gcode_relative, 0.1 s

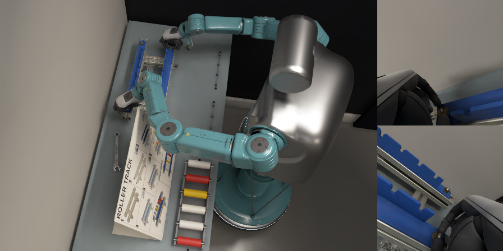R 594 -214 857, 0 0 -100, 99 10 0, 3, tips 18 34 106, 19 58 107, 7 45 63. L 614 146 860, 0 0 -100, -70 -71 0, 8, tips 18 -30 106, 18 -64 108, 6 -43 74. Base. Camera 110 751 2365, 15 -39 -91, -90 -43 4

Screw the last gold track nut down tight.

T1 G91 G1 X0.0 Y0.0 Z0.0 A0.0 B0.0 C0.0 S0.0
T1 M100 (thumb) 1.0 5.0 -3.0
T1 M100 (index) 1.0 -5.0 -3.0
T2 G91 G1 X0.0 Y0.0 Z0.0 A0.0 B0.0 C0.0 S1.9
T2 M100 (thumb) 0.0 -2.0 0.0
T2 M100 (index) 1.0 2.0 0.0
